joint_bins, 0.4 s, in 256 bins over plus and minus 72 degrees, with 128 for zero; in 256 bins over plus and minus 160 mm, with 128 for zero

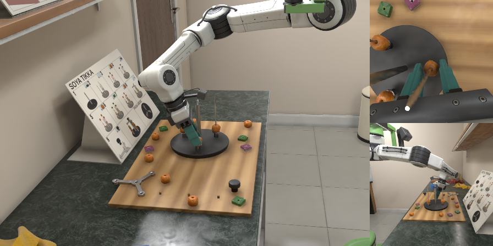R joints 26 83 -111 84 -78 85 -135, 721 133 887, -39 -8 -92, -19 98 0, 32. Torso joints 457. Base. Camera 475 1347 1494, 20 -89 -41, -98 -20 -6

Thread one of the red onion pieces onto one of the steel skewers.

128 129 128 129 128 128 128 106 128 128 128 128
